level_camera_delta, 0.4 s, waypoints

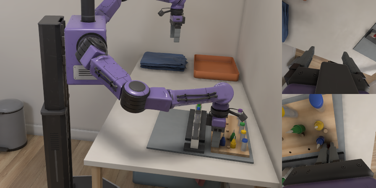R 318 669 1145, 0 100 0, -21 0 -98, 11. L 198 403 1794, 0 100 0, 11 0 -99, 94. Base. Camera 1506, 1 38 92, 100 -4 0

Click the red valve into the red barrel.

R499480505500501501490 L499500500 B500500500
